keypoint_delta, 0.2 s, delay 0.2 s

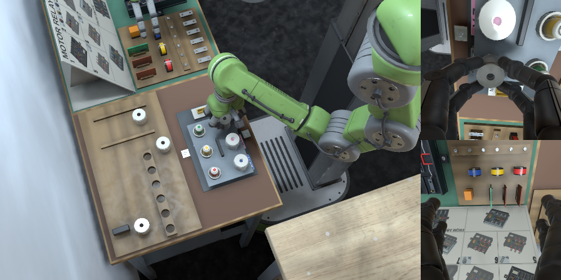R -178 1053 805, 0 100 0, 33 0 -94, 126, tips 18 -74 147, 18 74 147, -18 74 147, -18 -74 147. L 49 1193 545, 0 100 0, -92 0 -40, 17, tips 19 16 146, 18 -17 146, -18 -16 146, -18 16 146. Base. Camera 1261, 1 93 37, 100 -1 0

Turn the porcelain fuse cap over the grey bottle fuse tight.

R500500500 L500500500515499525485499473t499492497i500512495m500513495r500490496
